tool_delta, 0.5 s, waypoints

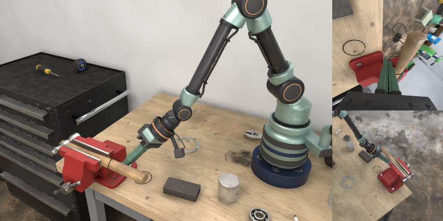R -123 530 635, -70 70 -12, -43 -55 -72, 0. Camera 618, 0 48 87, 100 1 0

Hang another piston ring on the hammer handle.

R500500500500500500512
